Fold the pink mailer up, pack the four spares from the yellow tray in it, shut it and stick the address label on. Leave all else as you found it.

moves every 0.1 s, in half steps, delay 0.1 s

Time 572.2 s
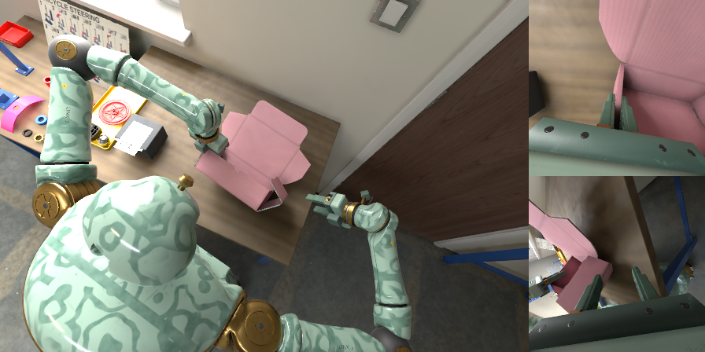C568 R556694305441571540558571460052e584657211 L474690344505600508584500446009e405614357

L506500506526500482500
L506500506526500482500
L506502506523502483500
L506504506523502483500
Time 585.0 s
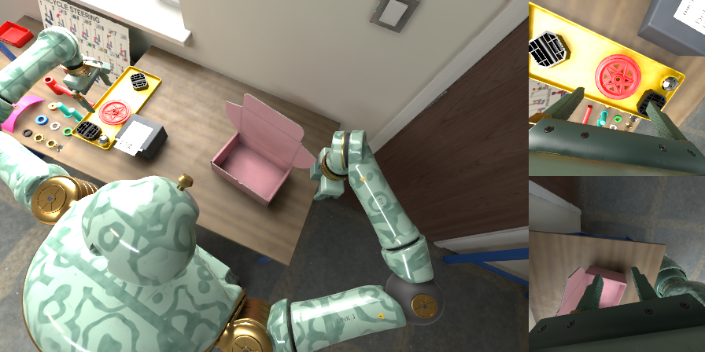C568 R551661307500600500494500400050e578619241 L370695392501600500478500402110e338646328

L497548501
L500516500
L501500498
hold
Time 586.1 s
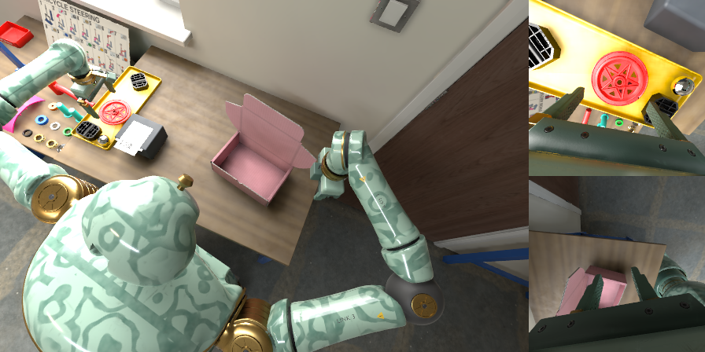C568 R551661307500600500494500400050e578619241 L370703393500600500478500402110e338646328

L484500500
L470500501
L477498501
hold
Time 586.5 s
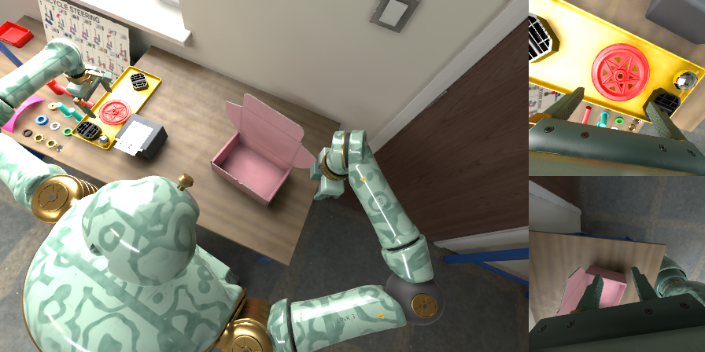C568 R551661307500600500494500400050e578619241 L366703393500600500478500402110e338646327

hold
hold
L500520500
L500538500
L500544500
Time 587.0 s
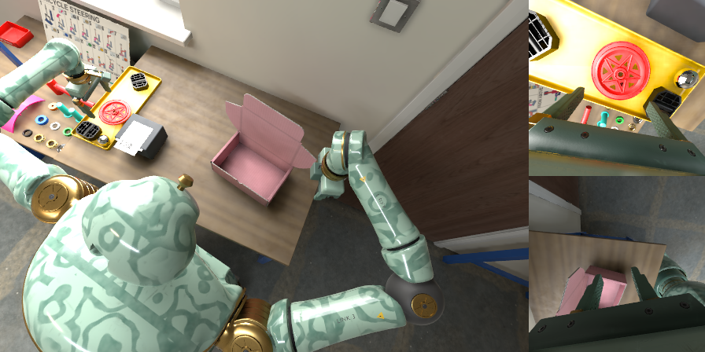C568 R551661307500600500494500400050e578619241 L366705393500600500478500402110e338646327

L501540498
L509524496
L517508494
L522500494
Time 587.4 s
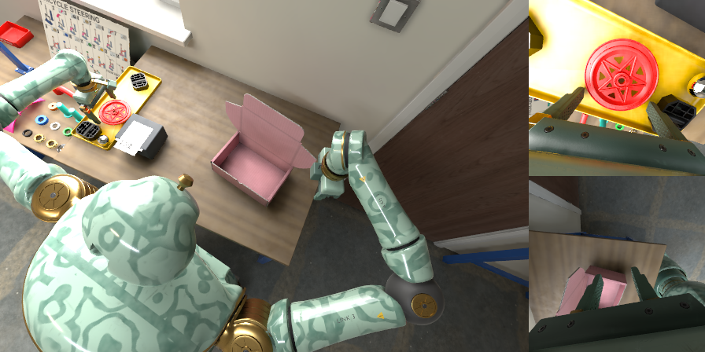C568 R551661307500600500494500400050e578619241 L367713393500600500478500402110e338647328

L519500495
L514500496
hold
hold
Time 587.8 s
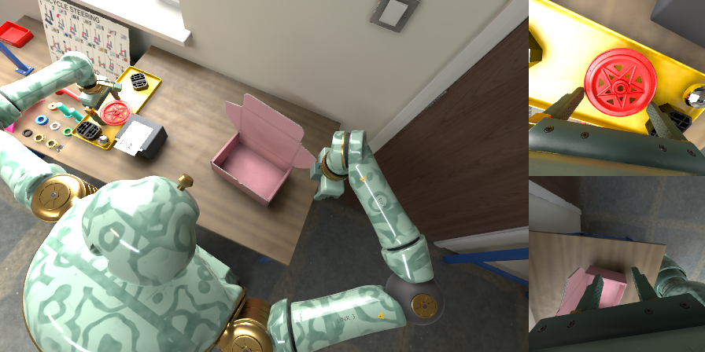C568 R551661307500600500494500400050e578619241 L371713392500600500478500402110e339647329

L498498499500500500497
hold
L500498500500500500497
L500500500500500500497
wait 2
L498464499
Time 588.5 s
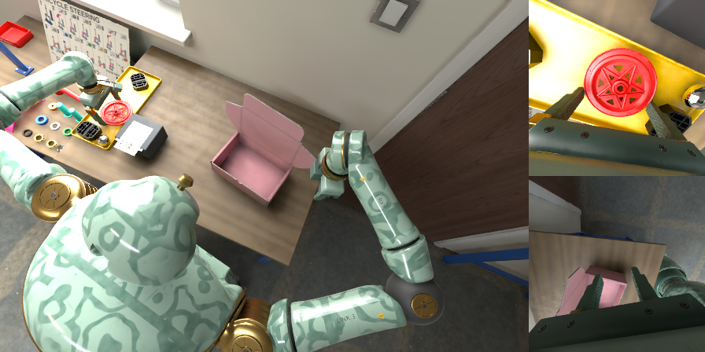C568 R551661307500600500494500400050e578619241 L371713392500600500478500402109e339647329

L500428500500500500497
L503404499
L507402495500498500500
L528422486500494500500
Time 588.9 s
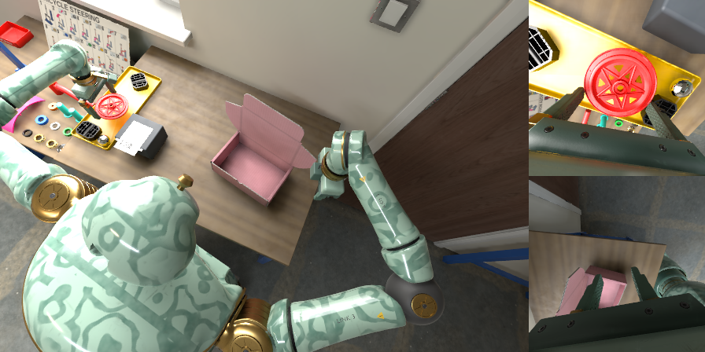C568 R551661307500600500494500400050e578619241 L371701392500600500478500402109e338646328

L553450474500490500500
L579474464500486500500
L594492458500484500500
L599500454498482499500
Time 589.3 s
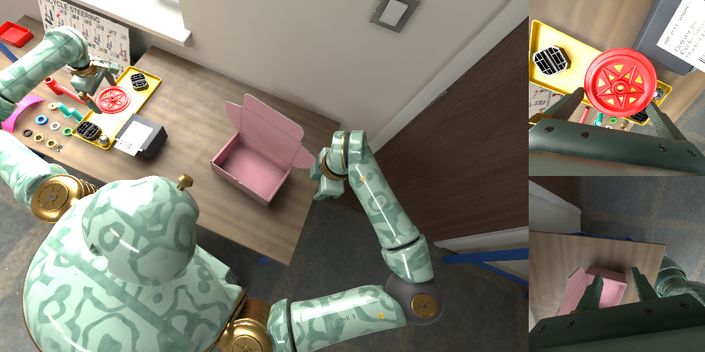C568 R551661307500600500494500400050e578619241 L381689387500600501485501401109e339645330

L600500452498482499500
L600500452500482500500
L601500453500480500500e538490546
L601500453498480499500e546484548
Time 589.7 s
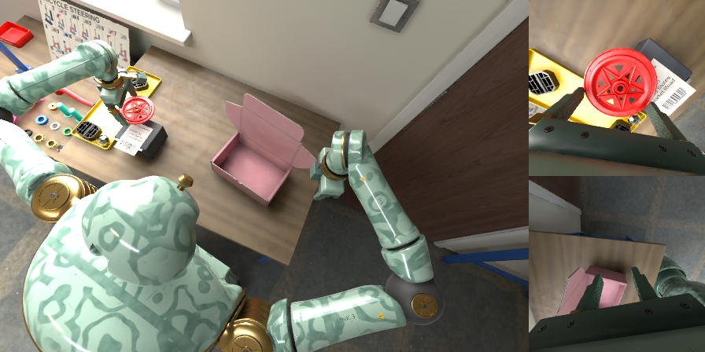C568 R551661307500600500494500400050e578619241 L403689378499600501498501400109e345644337

L601500453498482499500
L600500452498482499500
L600500455499482497500
L600500455499482497500
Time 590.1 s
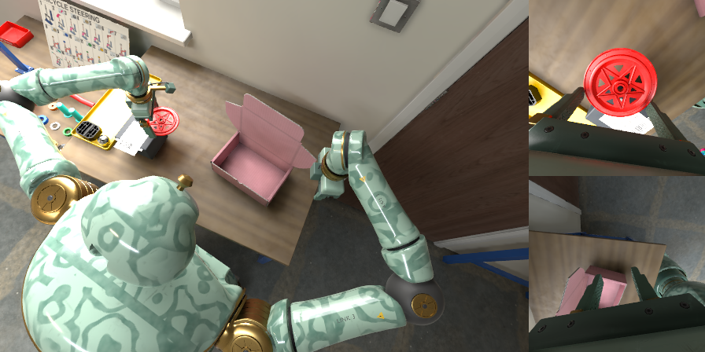C568 R551661307500600500494500400050e578619241 L425689368499600500513500401109e356641348

L600500452500482500500
L600500452500482500500
L600500455499482497500
L600498455499482497500
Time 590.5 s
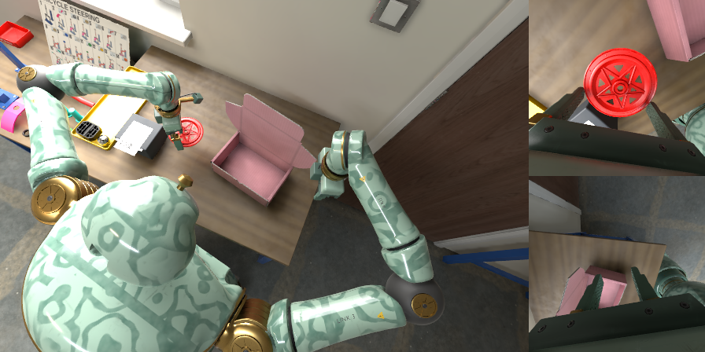C568 R551661307500600500494500400050e578619241 L446689358499600501526501403109e375637358

L600498455501482498500
L601500453501482498500
L601500453498480499500
L600500455498480499500
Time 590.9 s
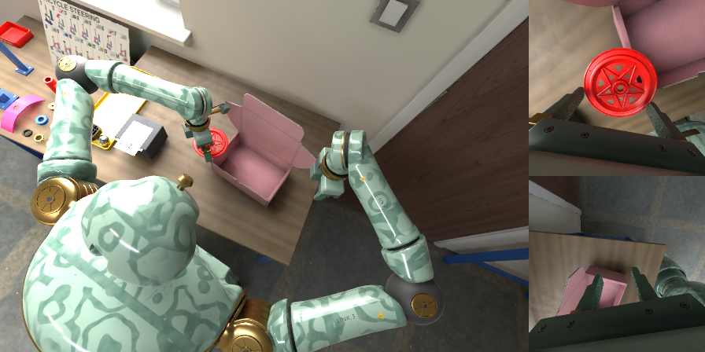C568 R551661307500600500494500400050e578619241 L468689349499600501539501408109e398633363

L602498456501482498500
L602498456501482498500
L600500455499482497500
L591508459499484497500
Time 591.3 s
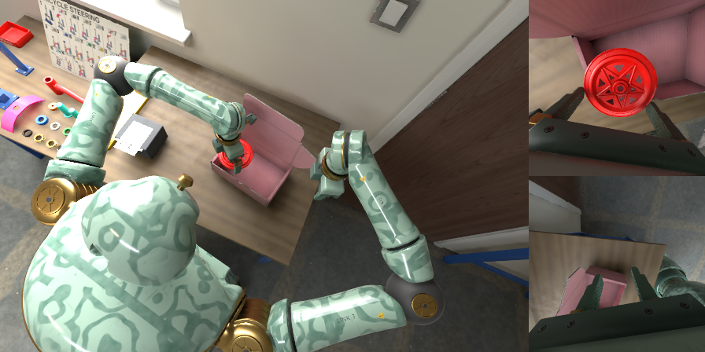C568 R551661307500600500494500400050e578619241 L489689339499600500552501414109e422629360

L581518465501486498500
L552544476501490498500
L524570490
L504586500
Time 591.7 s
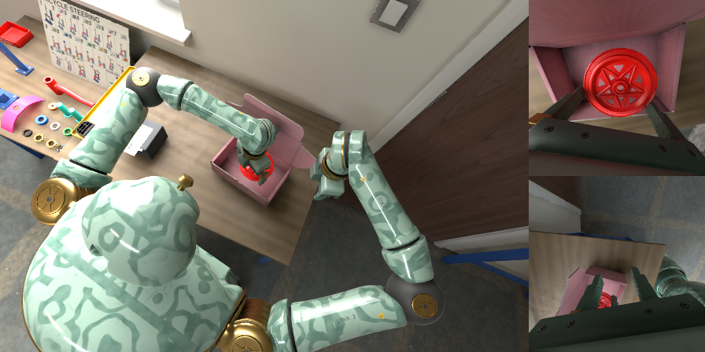C568 R551661307500600500494500400050e578619241 L506694332498600500560501420109e439631354

L500586500
L501568498
L501544498
L498520499
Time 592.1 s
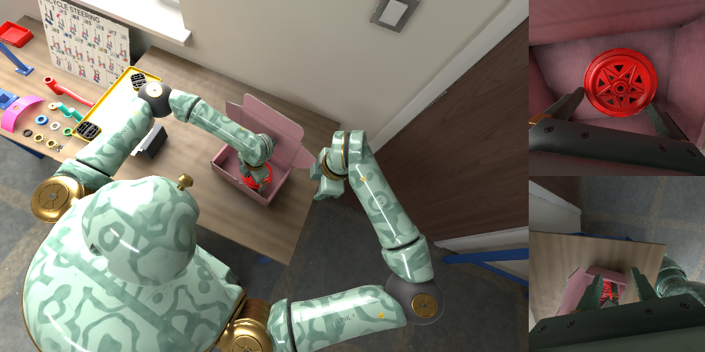C568 R551661307500600500494500400050e578619241 L507711332499600500561501420109e441642355

hold
L498502499
L498502499500500500500
hold
hold
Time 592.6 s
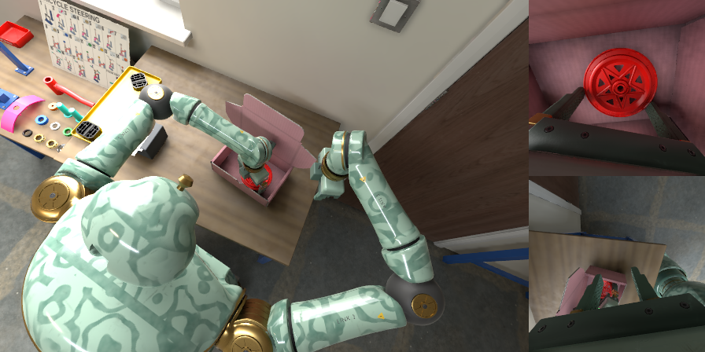C568 R551661307500600500494500400050e578619241 L507714332500600500561500421109e440644355

hold
L500494500
L500458500
L499416502
L496398500
L487404502500502500500
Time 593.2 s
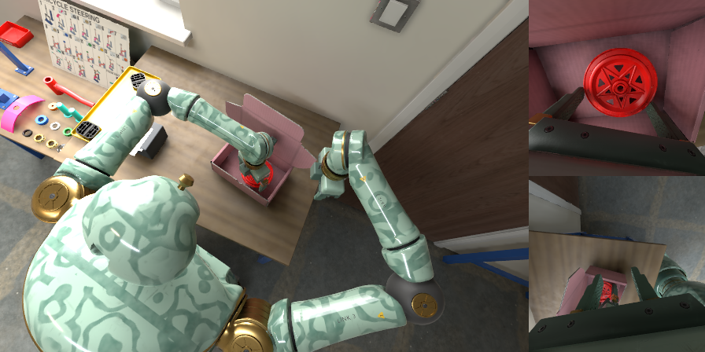C568 R551661307500600500494500400050e578619241 L507705332500600500561500420109e440638355

L460434510500508500500
L429464518500514500497
L408486522499518502500
L400496524499520502500
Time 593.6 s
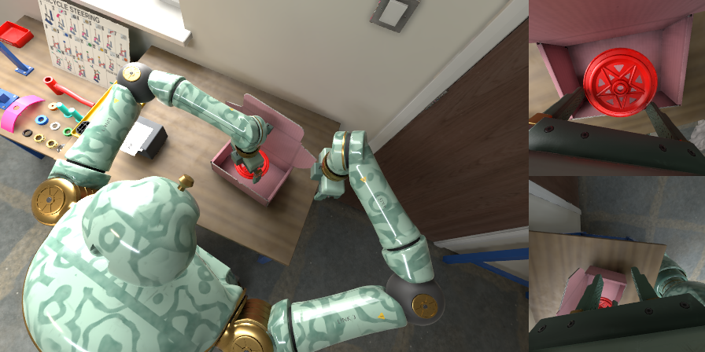C568 R551661307500600500494500400050e578619241 L499690334501600500556500417109e431628357

L397500525499520502500e398512523
L397500525502520501500e396520518
L397500525502520501500e392516509
L394500526499520502500e388516500
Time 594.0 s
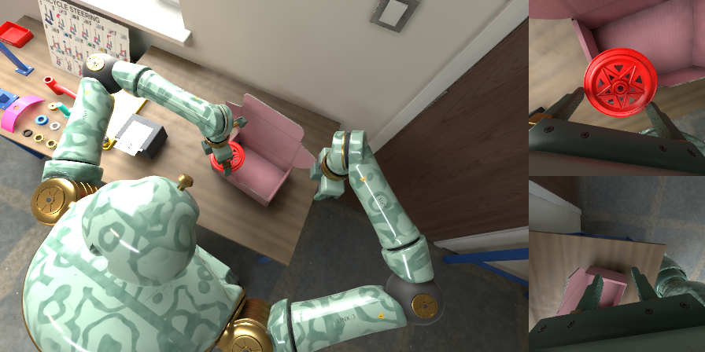C568 R551661307500600500494500400050e578619241 L477690339501600500543500410109e409630362

L395500524499520502500
L395502524499522502500
L397500525499522502500
L397500525499520502500
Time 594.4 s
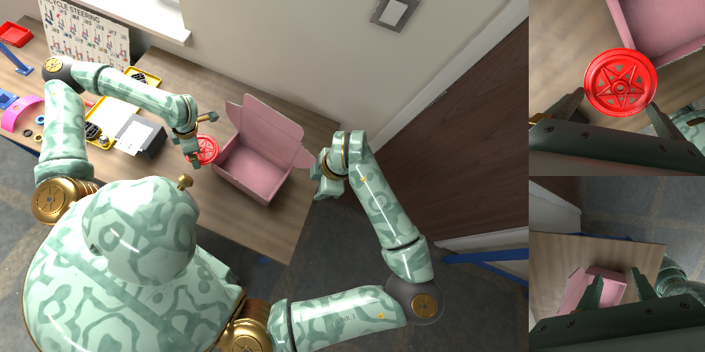C568 R551661307500600500494500400050e578619241 L455690345501600500529500404109e384634360

L395500524501520503500
L394500526501520503500
L397500525499520502500
L397500525499520502500
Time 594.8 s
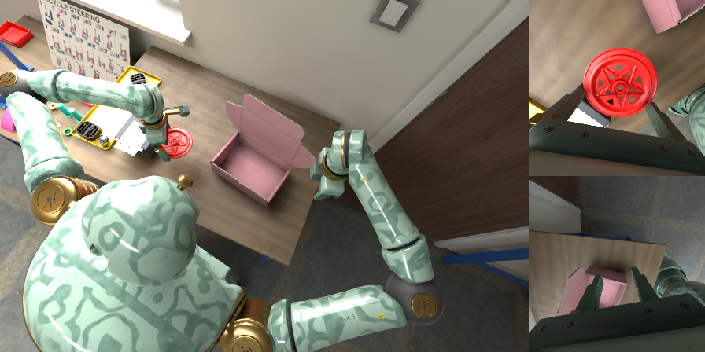C568 R551661307500600500494500400050e578619241 L433689350501600500514500401109e361639350

L394500526501522503500
L395500524501522503500
L395500524500520500500
L396500527500520500500
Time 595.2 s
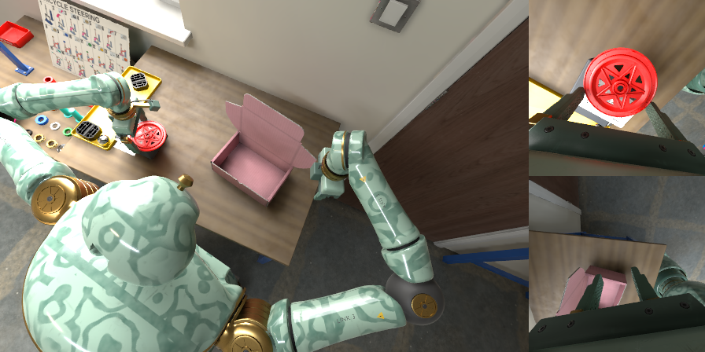C568 R551661307500600500494500400050e578619241 L411689355500600500498500400109e343644334

L396500527501520503500
L394500526501520503500e464524432
L394500526501520503500e471526436
L396500527499520502500e479522447
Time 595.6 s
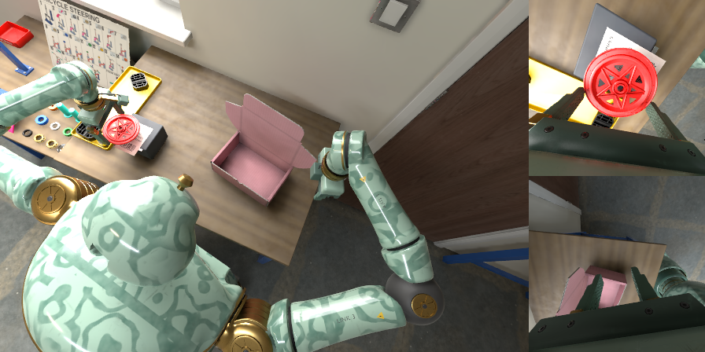C568 R551661307500600500494500400050e578619241 L389689361501600500484500401109e333648318

L397500525499520502500e484522455
L400504524502520501500
L416518520501516503500
L437536515501512503500
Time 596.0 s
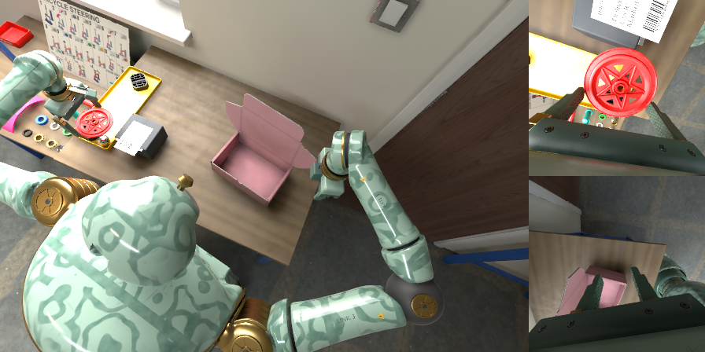C568 R551661307500600500494500400050e578619241 L367690366501600500469500405109e329653308

Re501500498 L465560510e500532484
L485572503e502534485
L496548500e502522492
hold
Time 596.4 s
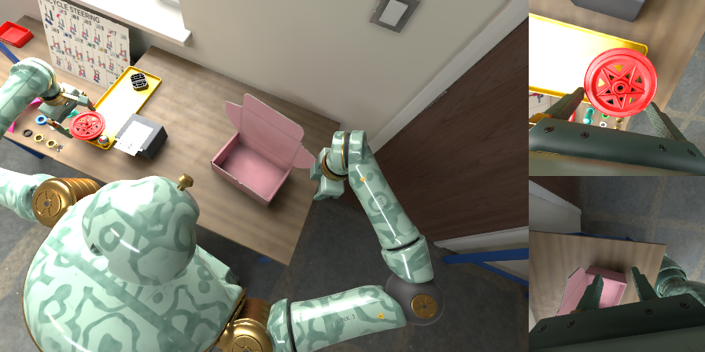C568 R551661307500600500494500400050e578619241 L359701368500600500464500407109e329659304

L501500498
hold
L500492500
L501456498
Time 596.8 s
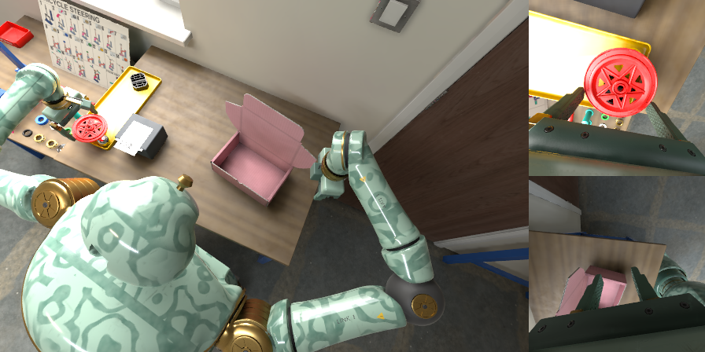C568 R551661307500600500494500400050e578619241 L359704368500600500464500407109e329660304

L506424497
L532428492500494500500
L556452485500486500500e504476523
L581476478500482500500e509480530
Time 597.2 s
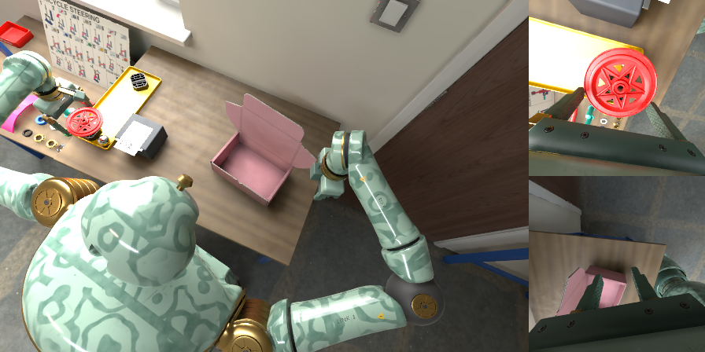C568 R551661307500600500494500400050e578619241 L361691368500600501466501406109e329654306

L594492474498478499500e511480538
L601500474498476499500e517480548
L602502472500476500500
L602502472500476500500
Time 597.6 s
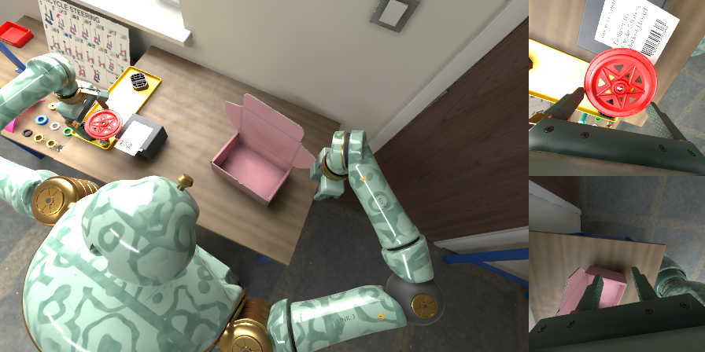C568 R551661307500600500494500400050e578619241 L381688363499600500481500402109e331649314

L604500473499476497500
L604500473499476497500
L604500473499476497500
L604500473499476497500
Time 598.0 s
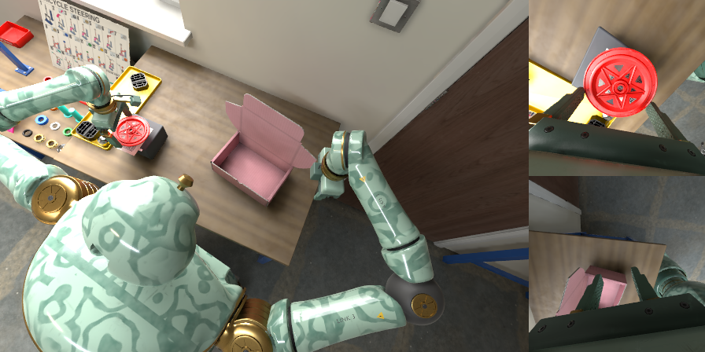C568 R551661307500600500494500400050e578619241 L403689357499600500498500400109e338645328

L602498472500476500500
L602498472500476500500e586476580
L604500473501476498500e593470572
L604500473501476498500e597472565
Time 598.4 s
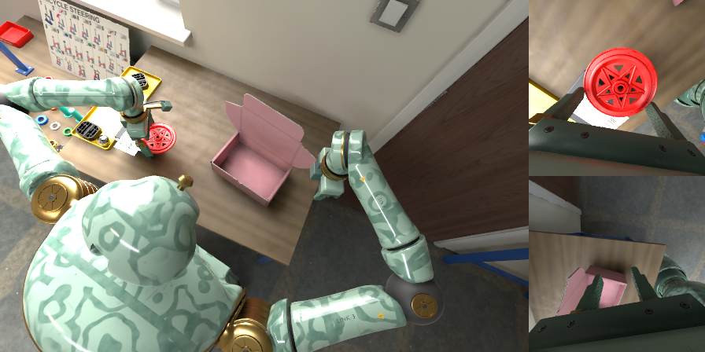C568 R551661307500600500494500400050e578619241 L425689352499600500516500401109e354641346

L603500475499476497500
L603498475499476497500
L603498475501476498500
L604500473501476498500
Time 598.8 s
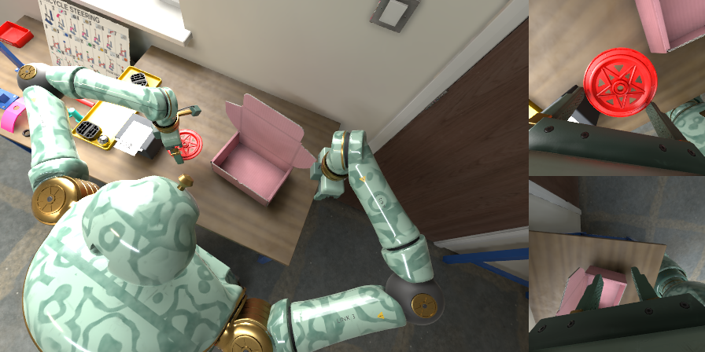C568 R551661307500600500494500400050e578619241 L447689346499600500534500406109e377636358

L604500473501476498500
L605500476501476498500
L605500476501476498500
L603498475501476498500
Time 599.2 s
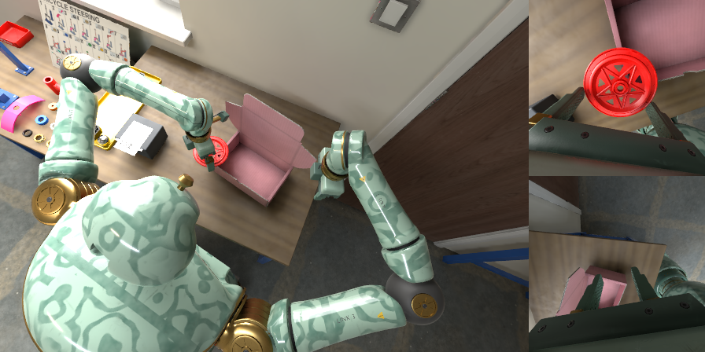C568 R551661307500600500494500400050e578619241 L469689341499600500550501413109e401631362

L603498475501476498500
L605500476501478498500e601496478
L603502475501478498500e597504474
L592508478502478496500
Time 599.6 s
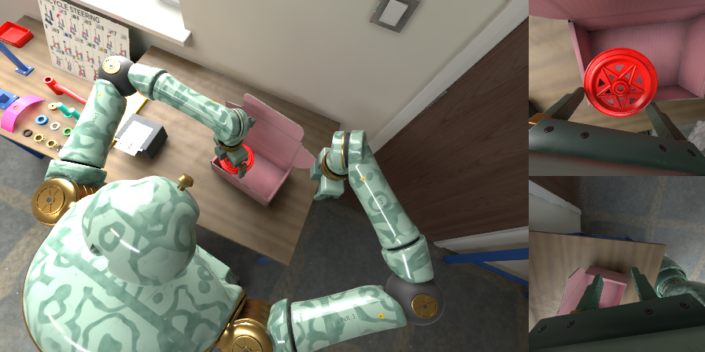C568 R551661307500600500494500400050e578619241 L491689335499600500564501423109e425628359

L579522482502482496500
L547548489501490498500
L520572497501496498500
L504584502
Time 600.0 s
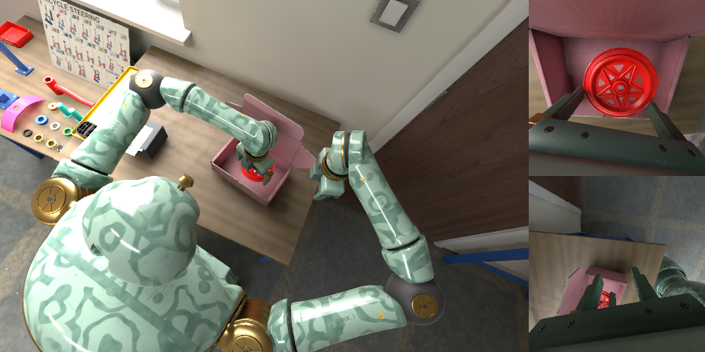C568 R551661307500600500494500400050e578619241 L507695331499600500573501432109e440632354

L499582502
L500564500
L500542500
L500518500
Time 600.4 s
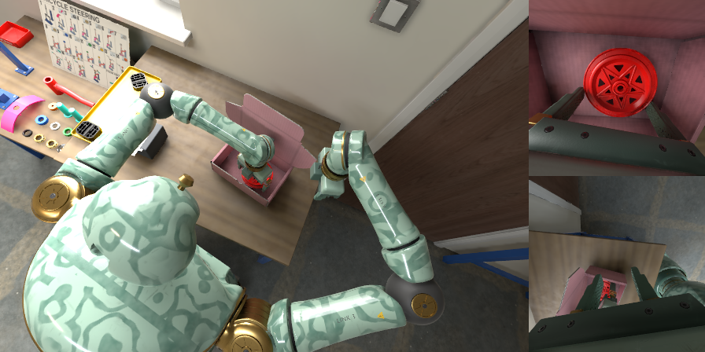C568 R551661307500600500494500400050e578619241 L508711331499600500573501432109e442643354

hold
hold
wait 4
L498502499
L495502497
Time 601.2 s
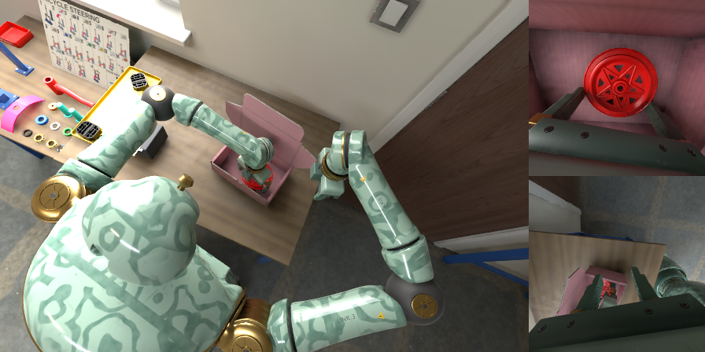C568 R551661307500600500494500400050e578619241 L508714331500600500573500432109e442644354

L490502492
L490500490
L490500490
hold
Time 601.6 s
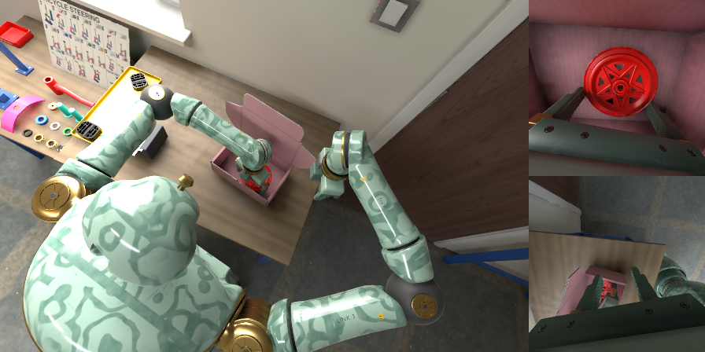C568 R551661307500600500494500400050e578619241 L506714330500600500573500432108e441644355

L497500496
hold
hold
L498500499500500500497
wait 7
L498500499500500500494
hold
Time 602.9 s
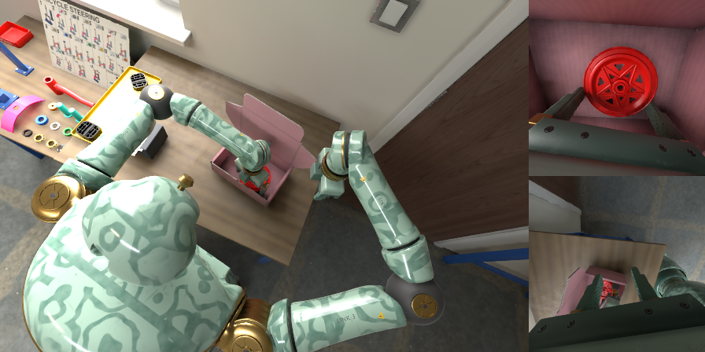C568 R551661307500600500494500400050e578619241 L506714329500600500573500432108e441644355

hold
hold
L500500500500500500494
hold
hold
hold
L498500499500500500510
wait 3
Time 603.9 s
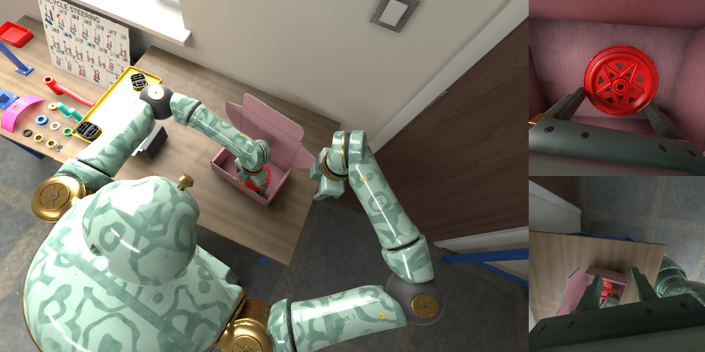C568 R551661307500600500494500400050e578619241 L506714329500600500573500432106e440644355

hold
hold
L501498498
hold
hold
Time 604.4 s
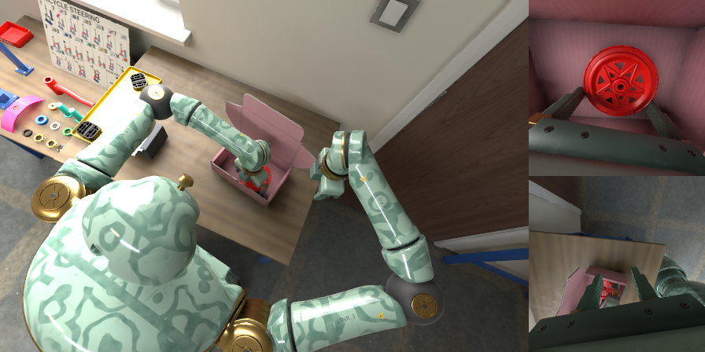C568 R551661307500600500494500400050e578619241 L506714329500600500573500432110e440644355

hold
L500456500
L498412499
L496394500
L489404503500502500500
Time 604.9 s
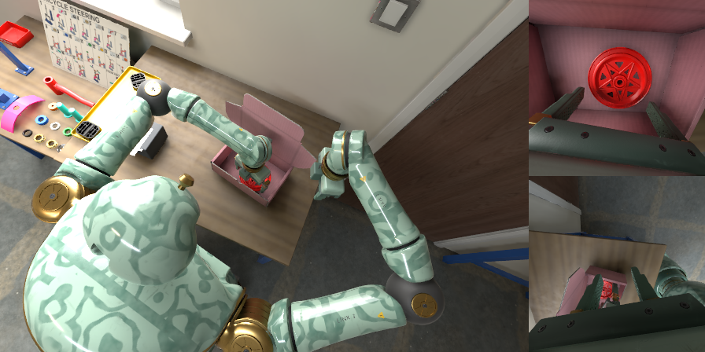C568 R551661307500600500494500400050e578619241 L506705329500600500573500432110e440638355

L462434511499508502500
L430466519499516502495
L409488525500522500500e414506532
L399496526500524500497
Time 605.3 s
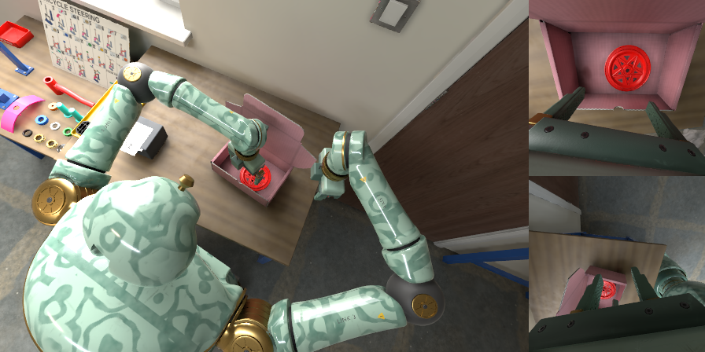C568 R551661307500600500494500400050e578619241 L498690331500600500569500428105e431628357

L396500527499524502500
L396500527499524502497
L396500527499524502500
L396500527499524502497
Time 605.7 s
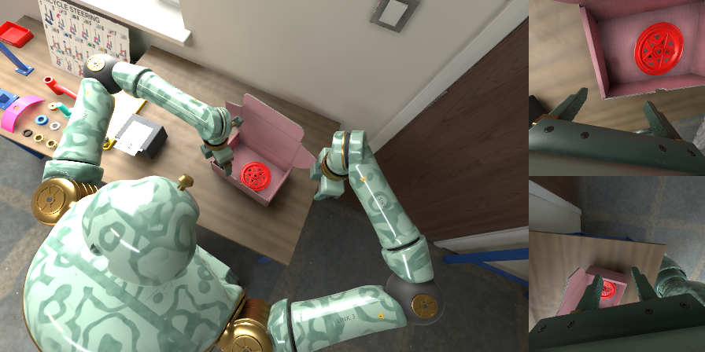C568 R551661307500600500494500400050e578619241 L476690337501600500555500417099e409630362

L398500528501524503500
L397502525502524501497
L397502525499524502500
L396500527499524502500
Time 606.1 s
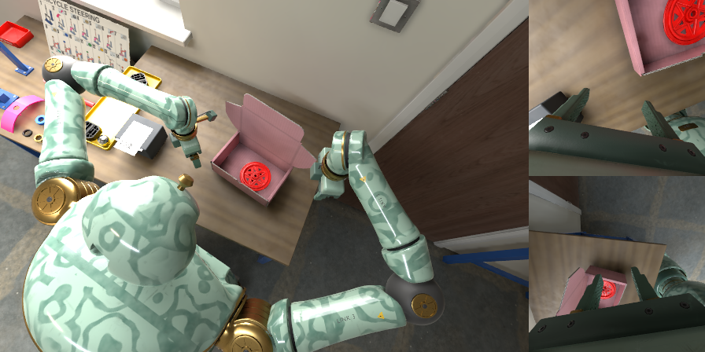C568 R551661307500600500494500400050e578619241 L455690343501600500540500408093e385634360

L396500527499524502500
L396500527501524503495
L396500527501524503500
L398500528500524500497
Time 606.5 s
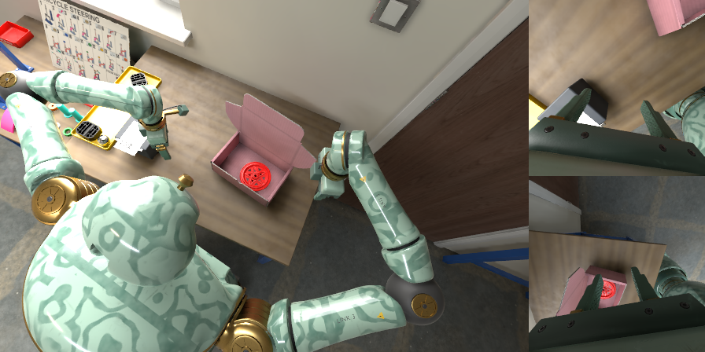C568 R551661307500600500494500400050e578619241 L433690349500600500523500403088e361639350

L398500528500524500500
L396500527501524503497
L396500527501524503500
L396500527501522503497
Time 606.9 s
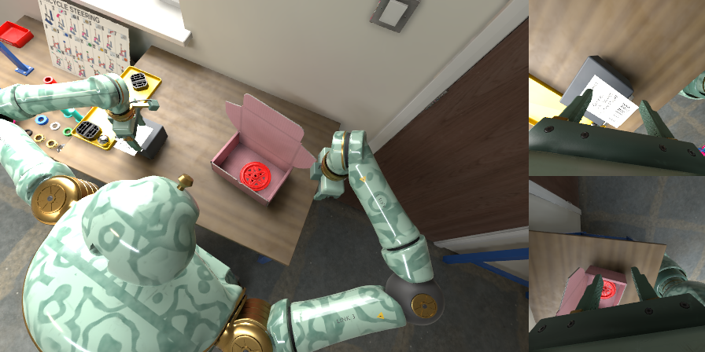C568 R551661307500600500494500400050e578619241 L411689354501600500505500400082e342644334

L395500529499522502500
L395500529499524502497
L395500529501524503500e472522439
L396500527502524501500e480526445
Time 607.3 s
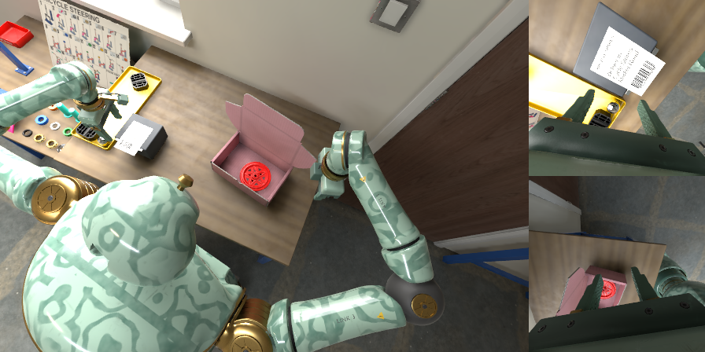C568 R551661307500600500494500400050e578619241 L389689360501600500487500401076e333647317

L396502527502524501500e487520457
L399504526501522503496e490520465
L417518522501518503500e495522477
L438536516501514503500e496524482
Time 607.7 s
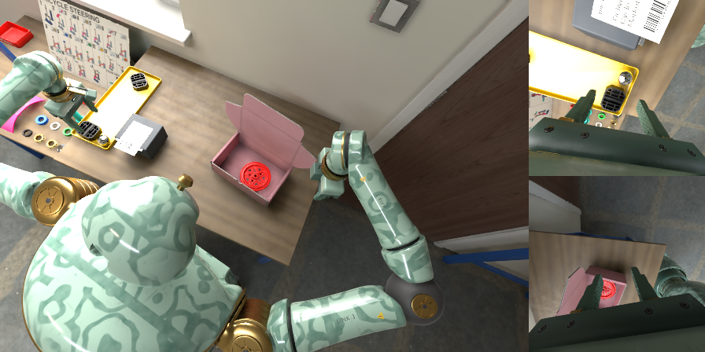C568 R551661307500600500494500400050e578619241 L367690366501600500470500405072e329652307

Re500500500 L463560509501508503500e500530484
L485572503e503532486
L496548500
L498516499
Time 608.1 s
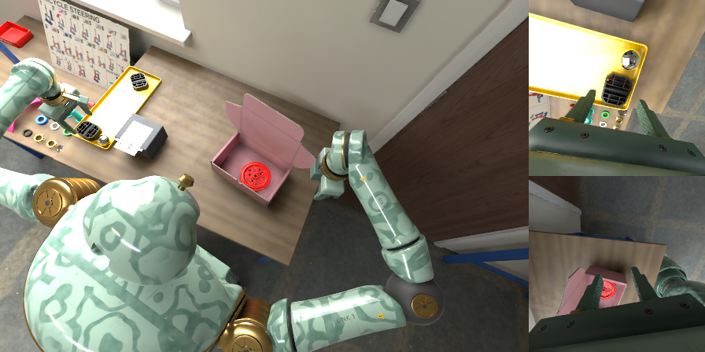C568 R551661307500600500494500400050e578619241 L359701368500600500464500407072e329658304

L498502499500500500500
hold
L501500498
L499510497
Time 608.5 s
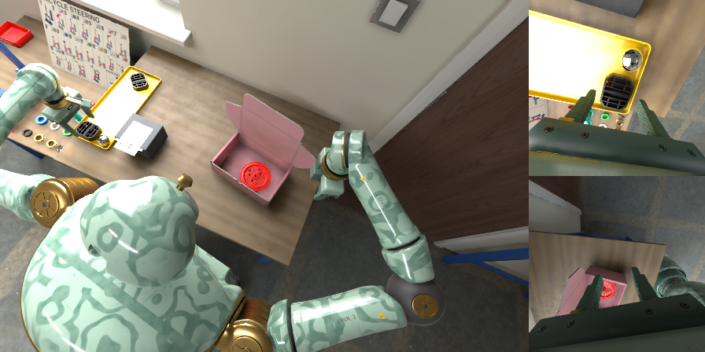C568 R551661307500600500494500400050e578618241 L359704368500600500464500407072e329659304

L499524497
L501528498
L501526498
L503514506
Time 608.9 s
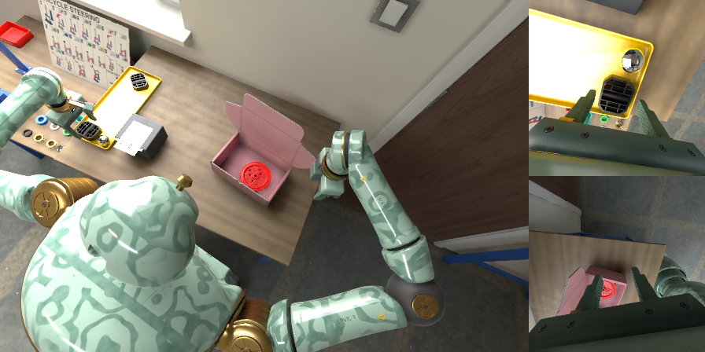C568 R551661307500600500494500400050e578618241 L359708368500600500464500407072e329660303

L506504515
L505500519
L506500517e505502519
L504512509
